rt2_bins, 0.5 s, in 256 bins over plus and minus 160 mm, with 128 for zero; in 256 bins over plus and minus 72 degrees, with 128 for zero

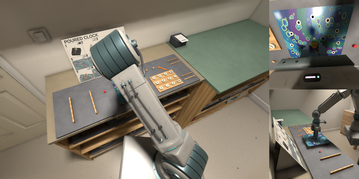R 514 220 64, 0 -1 -100, -47 88 -1, 32. Base. Camera -3 156 696, 59 4 -80, 7 -100 0

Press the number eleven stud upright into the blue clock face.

0 138 96 156 128 129 175 180 128 128 128
